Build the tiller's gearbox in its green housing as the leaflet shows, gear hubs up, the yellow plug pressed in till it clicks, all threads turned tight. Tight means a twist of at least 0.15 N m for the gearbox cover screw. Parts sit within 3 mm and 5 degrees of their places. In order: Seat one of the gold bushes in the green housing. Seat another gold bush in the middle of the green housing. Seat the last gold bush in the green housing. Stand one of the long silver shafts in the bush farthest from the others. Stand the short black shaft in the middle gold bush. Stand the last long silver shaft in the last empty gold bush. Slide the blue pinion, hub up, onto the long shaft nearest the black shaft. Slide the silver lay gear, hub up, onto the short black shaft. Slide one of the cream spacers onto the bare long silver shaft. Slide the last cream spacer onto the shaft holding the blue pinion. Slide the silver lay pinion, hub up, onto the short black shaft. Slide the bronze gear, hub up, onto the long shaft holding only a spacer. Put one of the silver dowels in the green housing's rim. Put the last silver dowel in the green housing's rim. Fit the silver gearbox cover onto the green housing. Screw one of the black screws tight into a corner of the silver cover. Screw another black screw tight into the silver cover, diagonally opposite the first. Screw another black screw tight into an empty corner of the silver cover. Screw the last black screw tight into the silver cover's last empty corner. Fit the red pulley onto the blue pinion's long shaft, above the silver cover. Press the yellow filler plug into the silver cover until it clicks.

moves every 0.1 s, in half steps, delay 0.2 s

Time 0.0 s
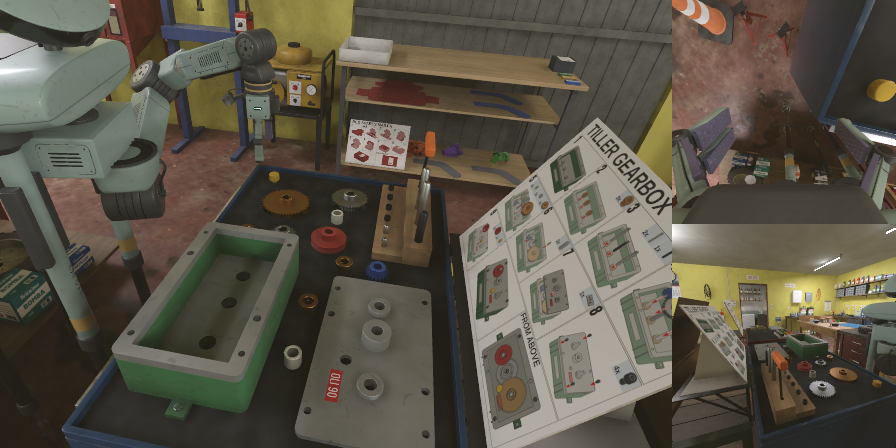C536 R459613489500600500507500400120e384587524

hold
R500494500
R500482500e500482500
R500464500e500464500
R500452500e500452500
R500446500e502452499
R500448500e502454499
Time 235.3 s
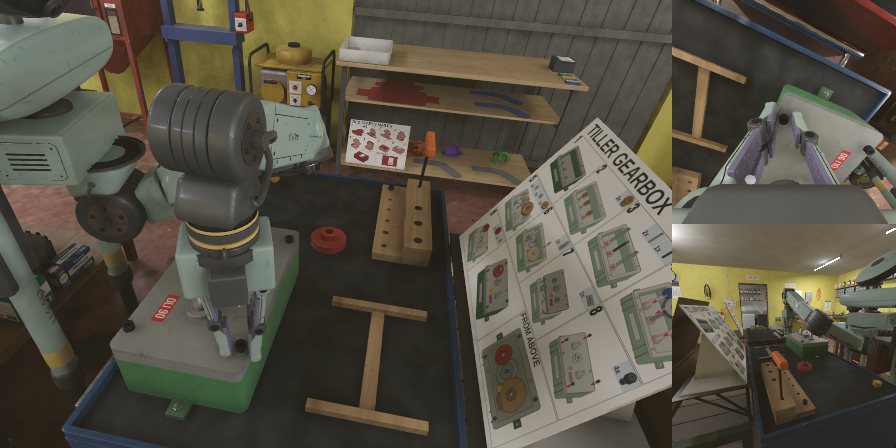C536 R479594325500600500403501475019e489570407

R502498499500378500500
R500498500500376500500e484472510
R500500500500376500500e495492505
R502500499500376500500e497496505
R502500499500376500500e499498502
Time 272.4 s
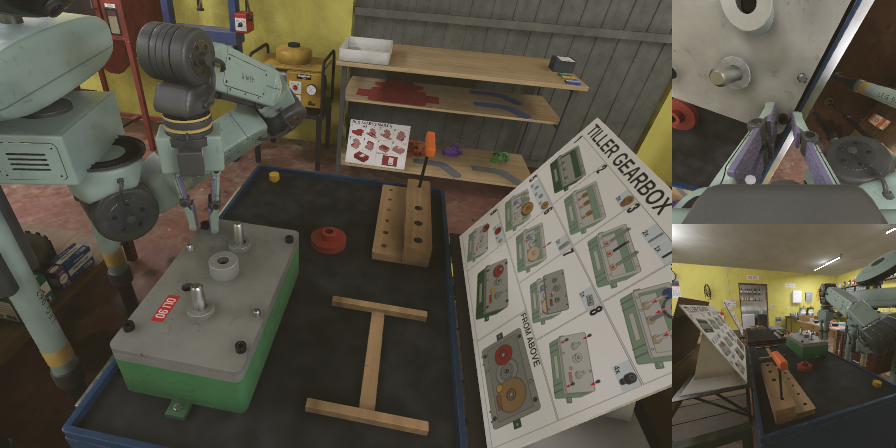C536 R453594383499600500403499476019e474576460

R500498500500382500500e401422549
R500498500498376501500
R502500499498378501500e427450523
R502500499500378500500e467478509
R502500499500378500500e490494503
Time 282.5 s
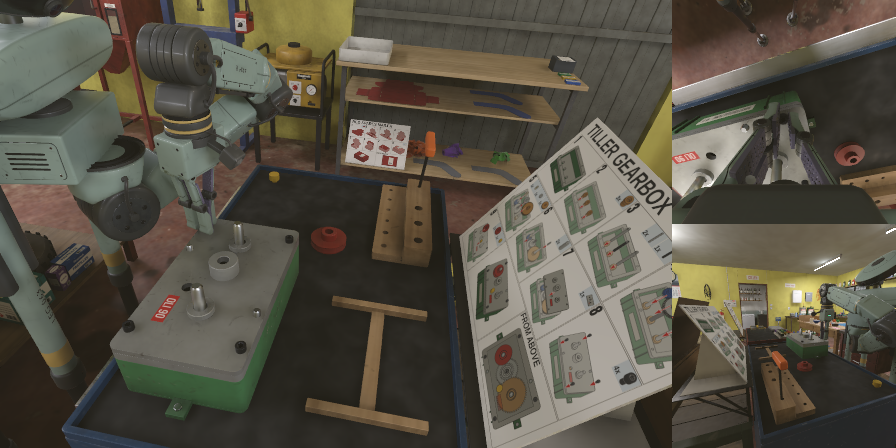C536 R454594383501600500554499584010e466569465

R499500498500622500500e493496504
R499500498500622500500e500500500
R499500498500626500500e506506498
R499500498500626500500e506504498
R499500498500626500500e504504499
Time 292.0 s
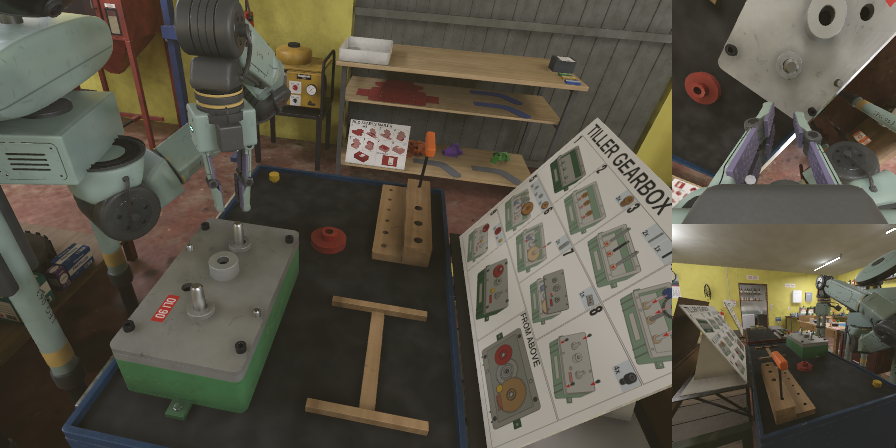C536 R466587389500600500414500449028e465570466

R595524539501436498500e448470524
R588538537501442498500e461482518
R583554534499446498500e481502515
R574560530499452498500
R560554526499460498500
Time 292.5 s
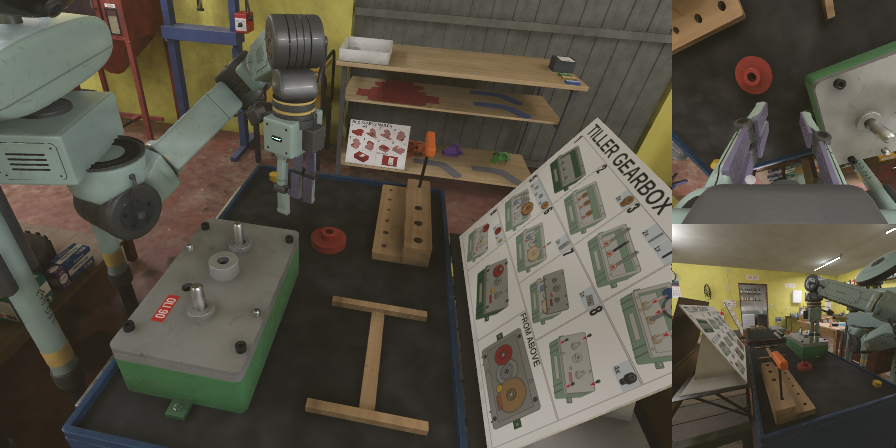C536 R490593399499600500453500412041e455566473

R549544520501468498500
R535532514501478498500
R521522509499486498500
R509510504499492498500
hold
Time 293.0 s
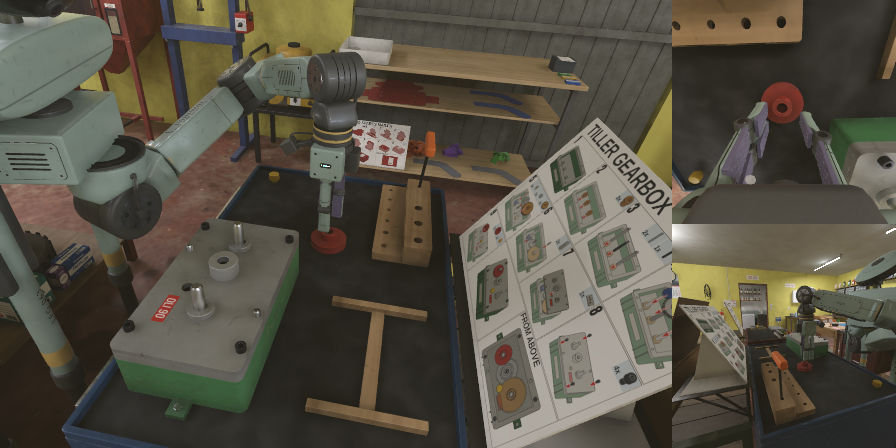C536 R503604404499600500481500402041e455569475

hold
hold
hold
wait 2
R500516500
R500530500
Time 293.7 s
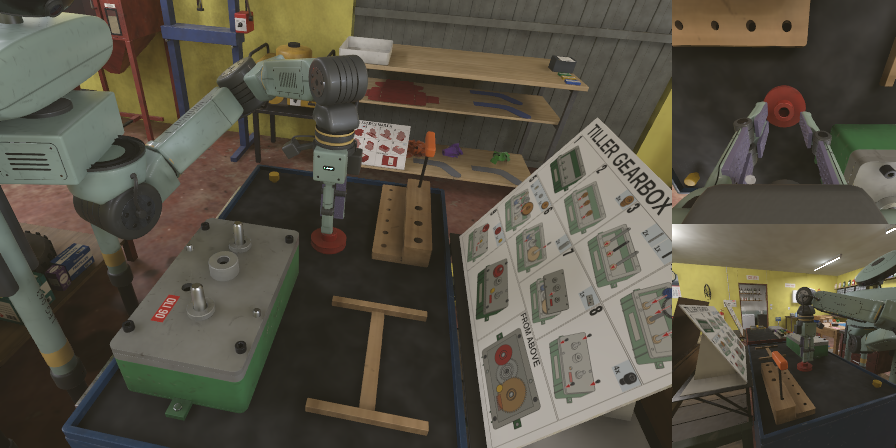C536 R504605404500600500483500401041e454570475

R500534500
R500526500
R499514498
hold
hold
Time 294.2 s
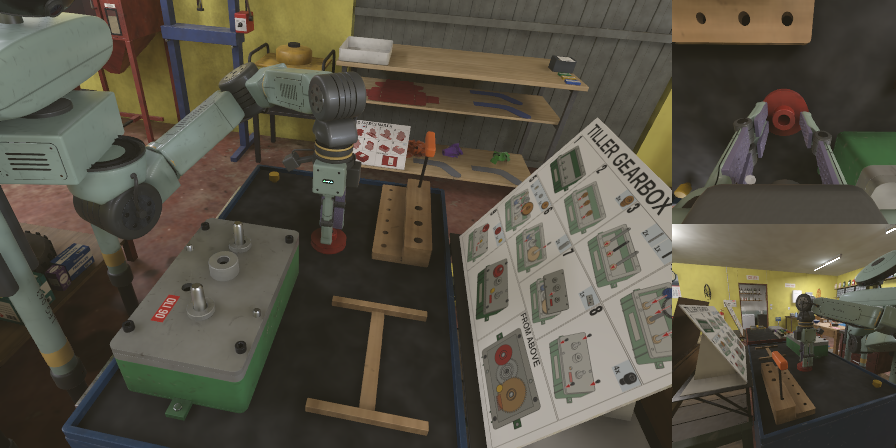C536 R504611404500600500483500401041e455573477

R500500500500500500460
hold
hold
hold
hold
hold
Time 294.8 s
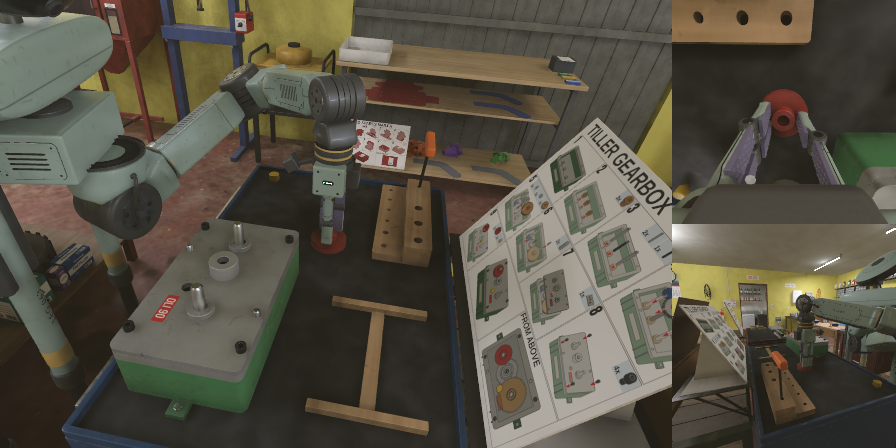C536 R504612404500600500483500401029e455573477

hold
hold
R500496500
R498478499
R492454494
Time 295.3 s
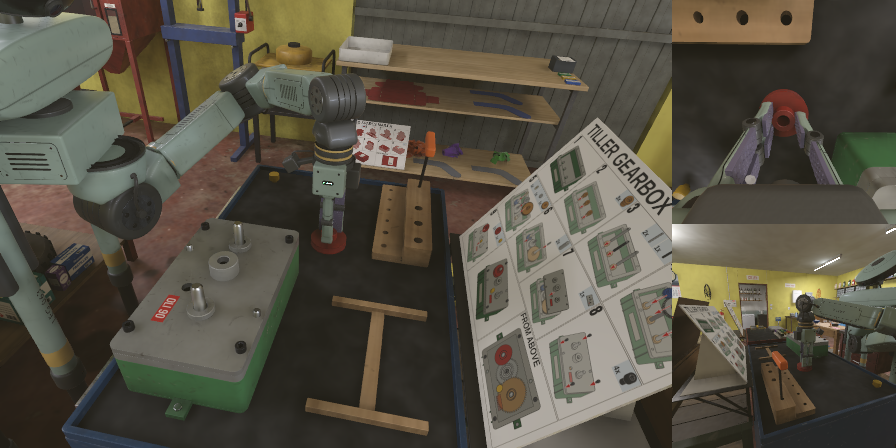C536 R504611404500600500483500401027e455573477

R478430481e493458481
R464414466e493446473
R453410456e494444469
R446412450e495444466
R437422442e494446462
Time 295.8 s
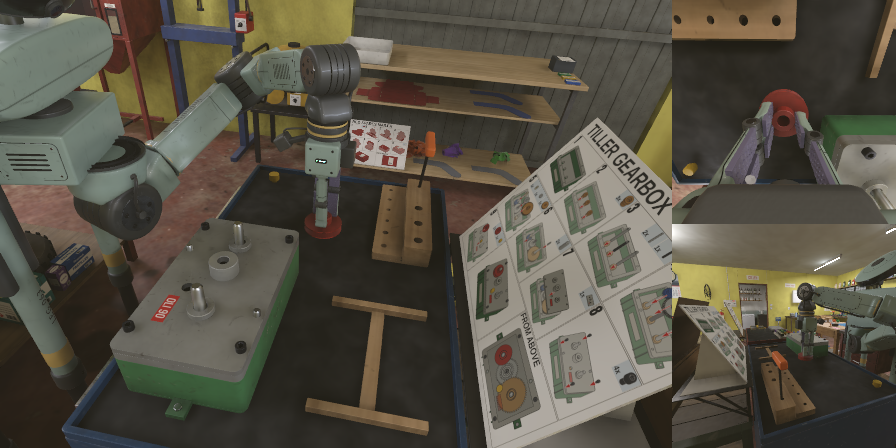C536 R500598400500600500483500401027e454565473

R431434435e508462461
R426448432e522476459
R427462434e521476461
R430478438e519480462
R443492447e522492467
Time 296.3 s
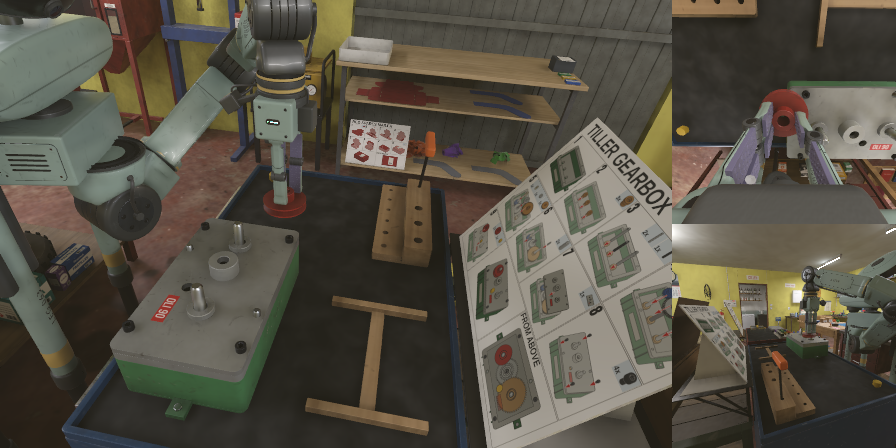C536 R481578384501600500483500401027e456552461

R461502463e523502477
R475504476e519502485
R487504489
hold
hold
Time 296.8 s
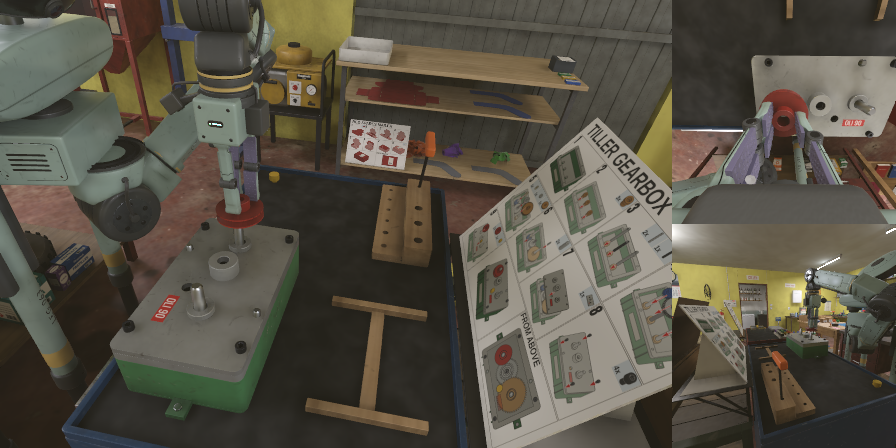C536 R470577373500600500483500401027e460551455

hold
hold
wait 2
R499508498e510510499
R499518498e519520501
R500522500e523524500
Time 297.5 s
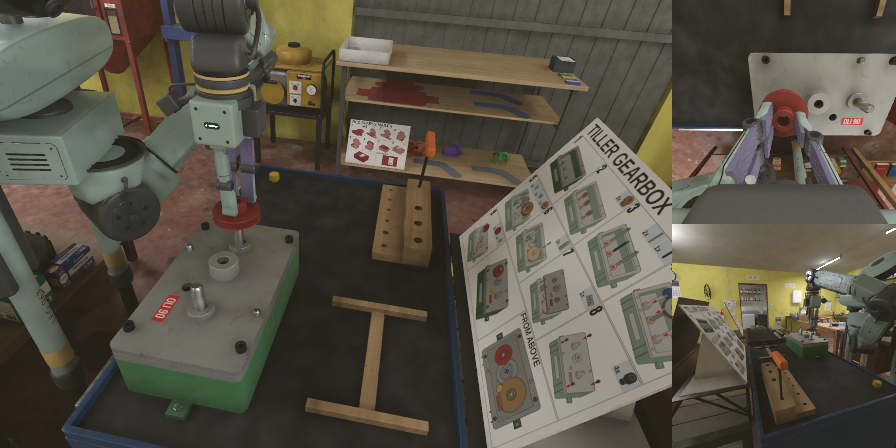C536 R469577373500600500483500401027e460551455

R500524500e521524503
R500532500
R500540500
R500536500
R500524500
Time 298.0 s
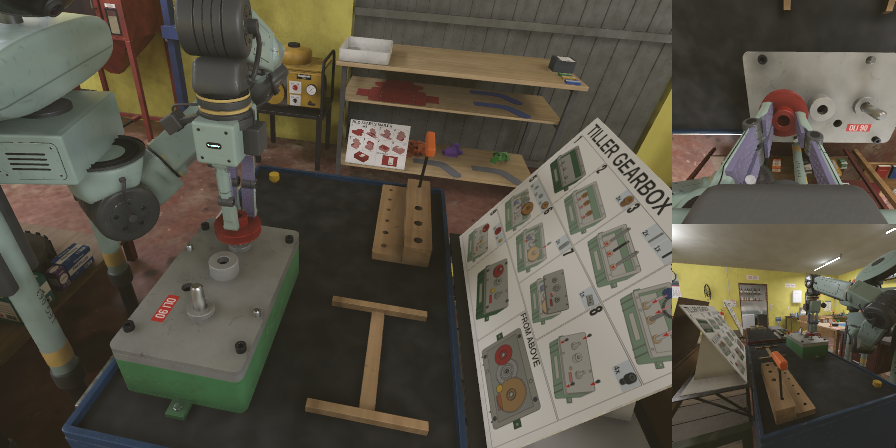C536 R469584373500600500483500401027e465556456

hold
R500504500
hold
hold
R500502500500500500510
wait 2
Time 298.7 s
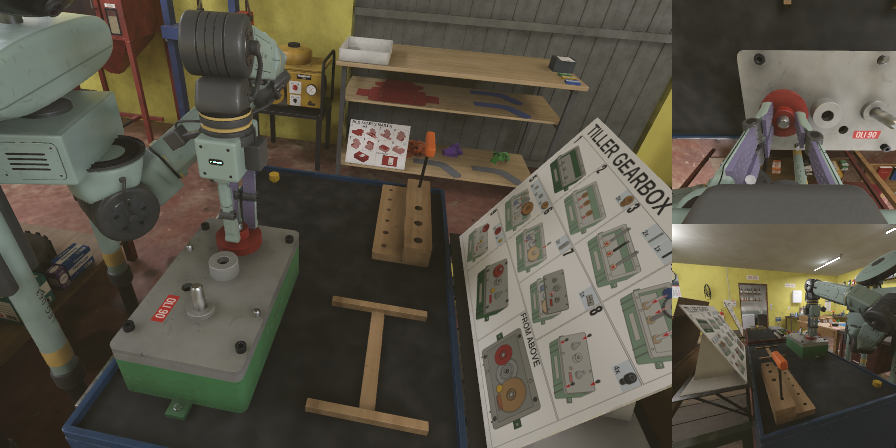C536 R469588373500600500483500401027e466559457

hold
hold
hold
R500488500
R501466502
R500456525500498500500
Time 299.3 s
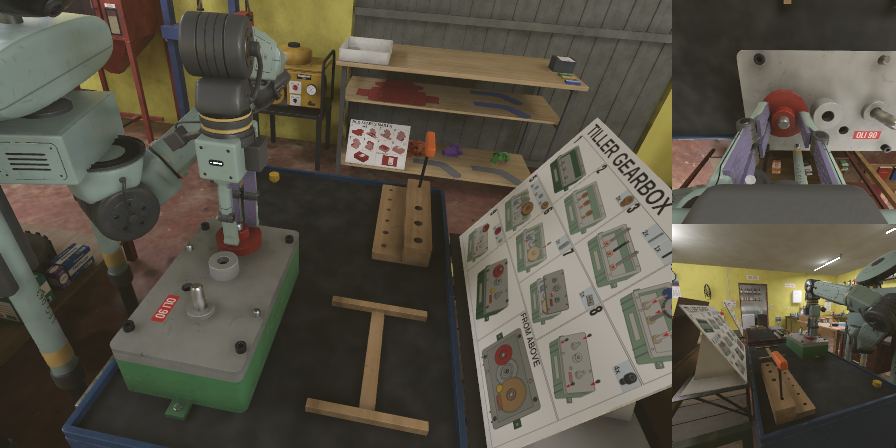C536 R469589373500600500483500401037e466559457

R502462562500492500500
R502484593500488500497e458528567
R501510607500484500500e451546581
R502528611500484500500e440554586
R502538611502484499500e421548585
